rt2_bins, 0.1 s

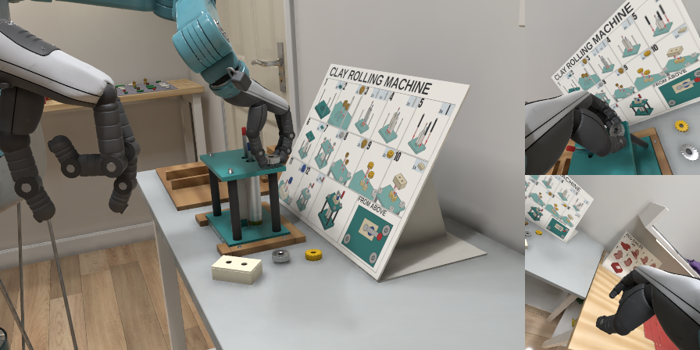R 448 -302 263, 0 0 -100, 97 26 0, 24, tips 15 19 125, 15 74 125, 6 43 74. L 493 217 149, 0 0 -100, -61 -79 0, 20, tips 16 -29 124, 24 -64 126, 6 -64 125. Base. Camera 668 -664 393, -20 93 -29, 98 19 -8

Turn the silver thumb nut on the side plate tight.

0 128 128 128 128 128 128 189 128 128 128 128 128 128 128 128 128 128 128 128 129 128 89 241 128 127 128 128 130 127 128 129 128 128 128 128
